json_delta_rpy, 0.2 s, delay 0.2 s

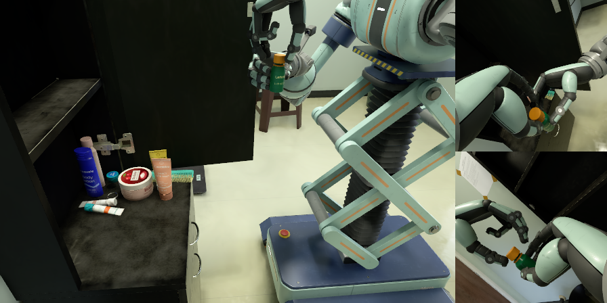R 421 210 367, 0 100 -3, 99 0 16, 18, tips 15 29 124, 21 63 124, 3 61 126, -12 58 121. L 424 218 407, -1 -1 -100, -72 69 0, 36, tips 15 -21 124, 24 -72 125, 7 -72 125, -10 -40 66. Camera 557 781 540, -6 -85 -52, -100 7 0

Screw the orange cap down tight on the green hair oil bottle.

{"right": {"grip": 0.03}, "left": {"position": {"x": -1.4, "y": -0.3, "z": 0.2}, "rotation": {"roll": 1.1, "pitch": -0.5, "yaw": 0.1}}}
